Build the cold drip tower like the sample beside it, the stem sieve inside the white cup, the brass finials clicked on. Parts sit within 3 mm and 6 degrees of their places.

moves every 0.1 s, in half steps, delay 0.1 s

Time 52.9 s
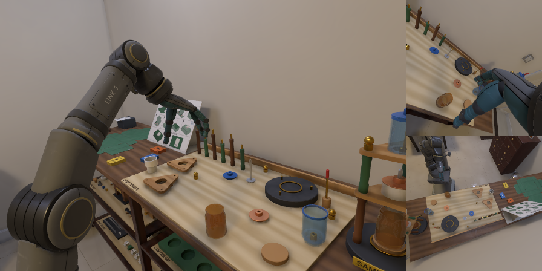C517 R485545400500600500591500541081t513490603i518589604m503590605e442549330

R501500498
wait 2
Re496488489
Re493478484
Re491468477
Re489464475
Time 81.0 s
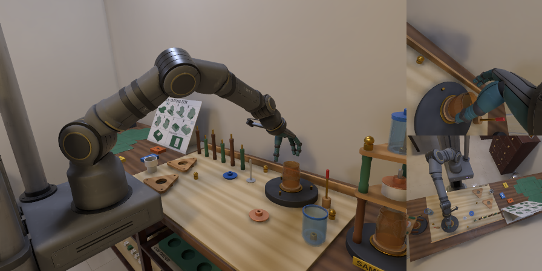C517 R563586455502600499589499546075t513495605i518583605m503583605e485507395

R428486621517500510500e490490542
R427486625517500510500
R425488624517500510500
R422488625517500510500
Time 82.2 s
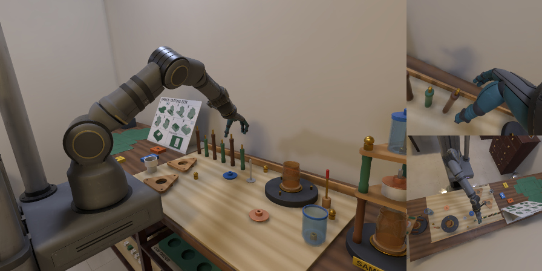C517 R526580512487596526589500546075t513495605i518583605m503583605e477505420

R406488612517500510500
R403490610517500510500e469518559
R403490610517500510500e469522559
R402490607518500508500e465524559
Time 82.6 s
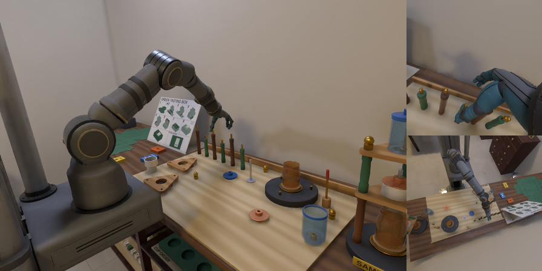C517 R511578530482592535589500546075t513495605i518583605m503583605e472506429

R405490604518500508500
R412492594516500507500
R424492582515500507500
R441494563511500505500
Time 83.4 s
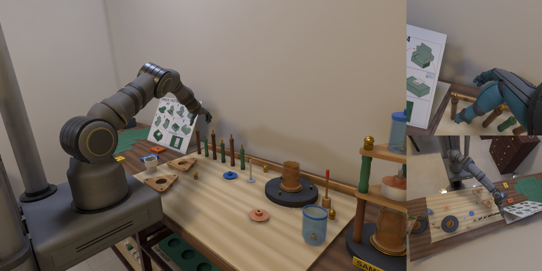C517 R489576553477586546589500546075t513495605i518583605m503583605e462514444

hold
R501498498
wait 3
R503498497
hold
hold
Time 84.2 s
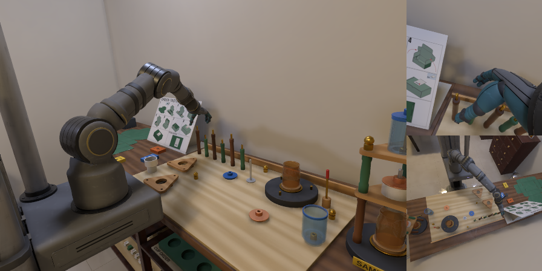C517 R488576553476585547589500546075t513495605i518583605m503583605e462514444

hold
R497508507t500503500i500497500m500497500
R492520518t500508500i500491500m500492500
R488534527t500512500i500488500m500488500
R487544534t500511500i500488500m500488500
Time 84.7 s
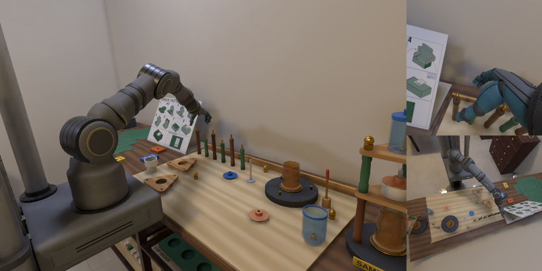C517 R488577554476585547589500546069t513498605i518579605m503580605e462515445

R488550532t500511500i500488500m500488500
R490552526t500511500i500489500m500488500
R492546518t500510500i500495500m500495500
R495536511t500503500i500496500m500495500
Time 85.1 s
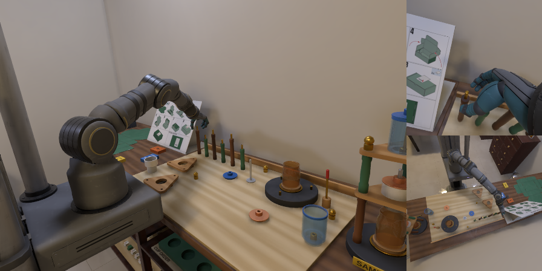C517 R486583559476585546589500546043t513510605i518566605m503567605e460523450

Rt500503500
Rt500502499i500497499
Rt500502500i500499500
R501500498
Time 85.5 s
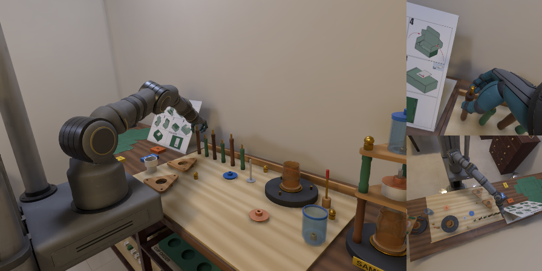C517 R485589561476585546589500546030t513517605i518560605m503560605e459527451

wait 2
R501500498t500503500i500497500m500497500
Rt500505500i500495500m500495500
Rt500506500i500495500m500495500
Rt500505500i500495500m500495500
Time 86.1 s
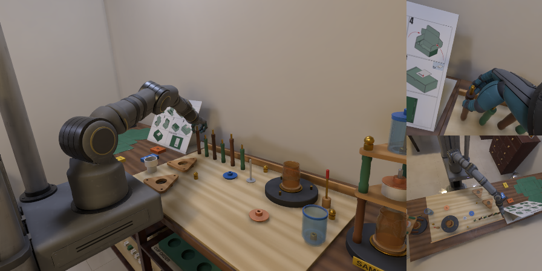C517 R485589561476585547589500546022t513521605i518557605m503557605e459527451

Rt499505500i500495500m500495500
Rt499505500i500495500m500495500
Rt500500499i500499500m500494500
R501496498t500505498i500497499m500499499
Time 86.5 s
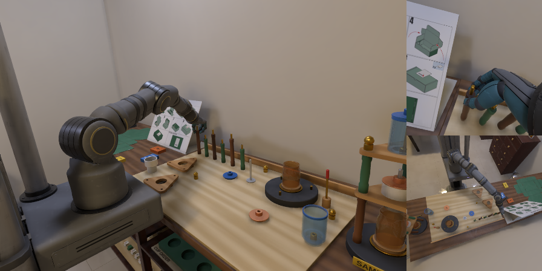C517 R485589561476585547589500546015t513525605i518553606m503552606e459527451

R501478498t501512496i499493497m501498498
R501452498500502500500t502519494i499490496m501497497
R503412497500510500500m500495498
R510382493500518500500
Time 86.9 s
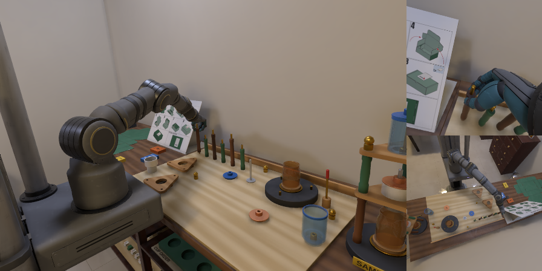C517 R485585561477585547589500545013t513526604i518551605m504552605e459526451

R521362487500524500500
R536358479500528500500e495450482
R560370463500530500500
R584390450500532500500
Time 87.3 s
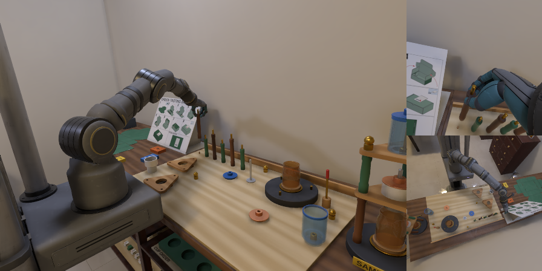C517 R488568560482585549593500535012t513527604i518552605m503552605e457518449

R605420435500532500500
R616448422500530500500
R621474411500528500500
R622492403500526500500
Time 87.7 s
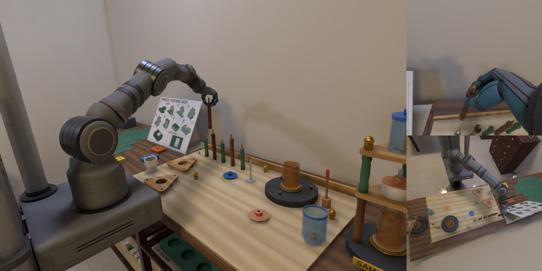C517 R502553551490585551598500519012t513527604i518552605m503552605e460512444

R619506395500526500500
R616514392500524500500
R611518388500524500500e533472445
R608522386500524500500e533478447
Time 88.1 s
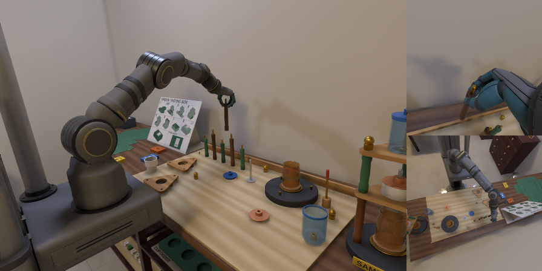C517 R521553536497585552600500505012t513527604i518552605m503552605e465506436

R604524384500524500500
R600526383500524500500
R599526380498524499500
R598528379498524499500
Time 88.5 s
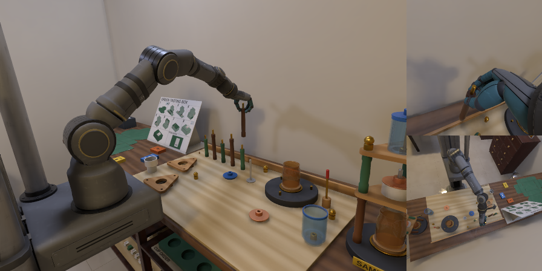C517 R540557517505585553600500491012t513527604i518552605m503552605e470503428

R596528378500524500500
R596528378500522500500
R594528378500522500500e529506458
R593528375500522500500
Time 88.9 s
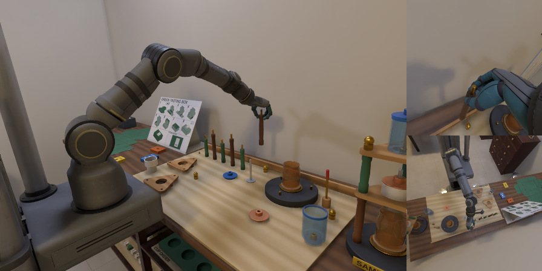C517 R554561501511585551598499480012t513527604i518552605m503552605e473501422

R589528373500524500500
R586528372500524500500t501516495
R580530369500524500500
R575532367500524500500
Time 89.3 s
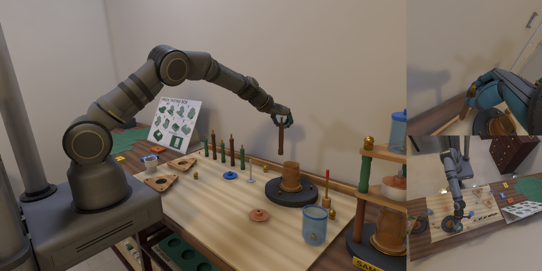C517 R569566481517585550595500468012t513527604i518552605m503552605e478503416

R565534365500524500500
R555536362498526499500e518508460
R539536368498524499500m501494498e510502463
R524532383500520500500e505496469
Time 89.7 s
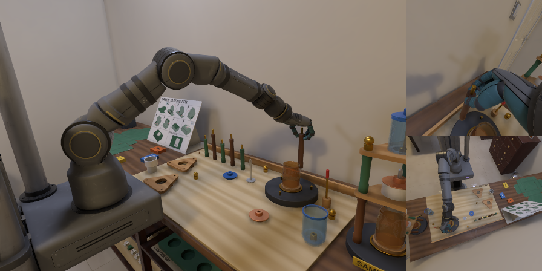C517 R580571460523585547590500456012t513527604i518552605m503552605e481505411

R510526408500516500500
R501518435500512500500
R498510460
hold
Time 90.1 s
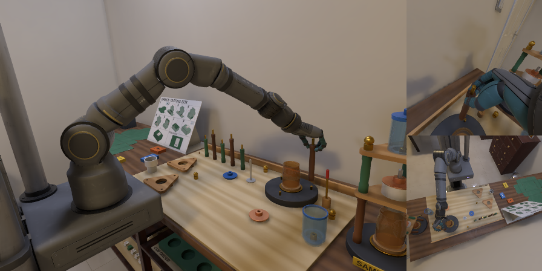C517 R583576443528585544585500447012t513527604i518552605m503552606e481504407

hold
hold
R500500500
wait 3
R499500502
hold
hold
R499500502
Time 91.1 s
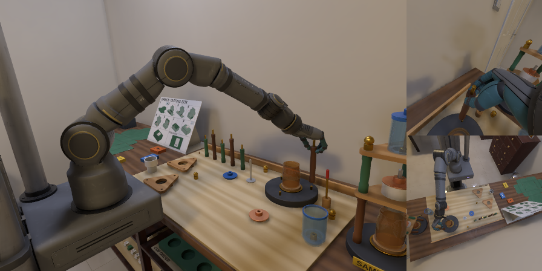C517 R583577442529585544584499446012t513527604i518552605m503552606e481503407

hold
hold
R500500500
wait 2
R500502500497500501500
R499502502495500502500
R499504502492500503500
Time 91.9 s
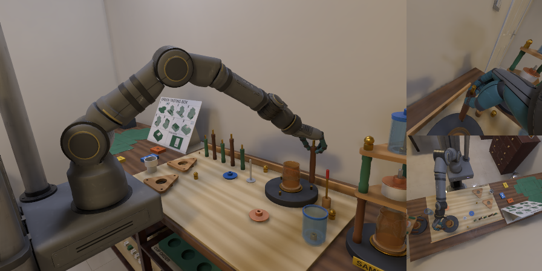C517 R583577442528586543584499446012t513527604i518552605m503552606e481504407

R501504503
R501506503495500502500
R501510503
R499514502497500501500t501515495m500493497
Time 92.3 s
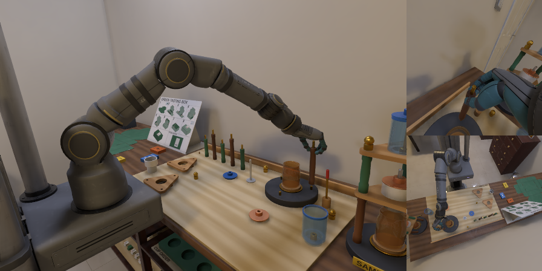C517 R583578442527587540584499446012t513527604i518552605m503552606e482504407

R500516500
R500514500
R501514498
R501514498
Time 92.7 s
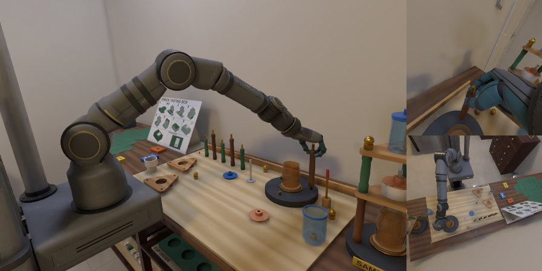C517 R583580443527588540584498446012t513527604i518552605m503551605e482506408

R500516500
R500516500
R500512500
hold
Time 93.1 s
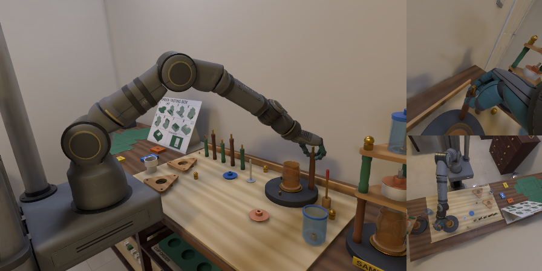C517 R583583443527588540584498446012t513527604i518552605m503551605e483507409

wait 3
Rt501511497i500493498m501496498
R500498500t500503499i500498499m500499499
Rt500499500i500501500m500501500
R499494497t500499500i500501500m500501500
R493478490t500498500i500502500m500502500
R487460481t500498500i500502500m500503500
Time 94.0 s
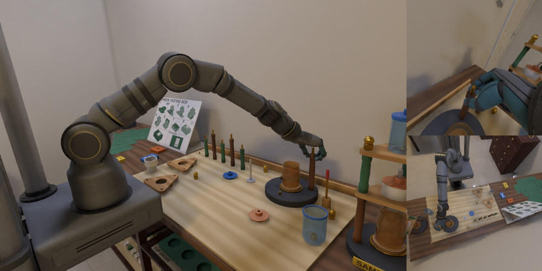C517 R583583443527588540584498446015t513525605i518553605m503553605e483507409

R481442474t500494500i500506500m500507500
R479432473500498500500t500489500i500511500m500511500
R477438483497494501500t500489500i500511500m500511500
R470448504494488504500
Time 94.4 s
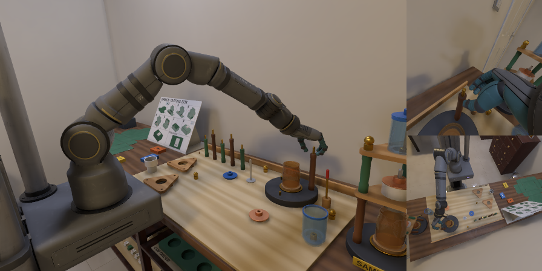C517 R580576439527588540584498446028t513519605i518559605m503560605e479501406

R454460539490478507500
R438466575488468508500m501501500
R425472604485460509500i500501500e478476501
R418482621483458508500e481482509
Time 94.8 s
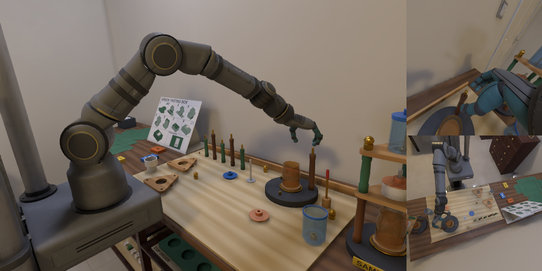C517 R574569443521590538589498455042t513512605i518566605m503567605e475496404

R415492626483456508500
R414500628484456506500
R413508627483456503500
R413512627483454503500
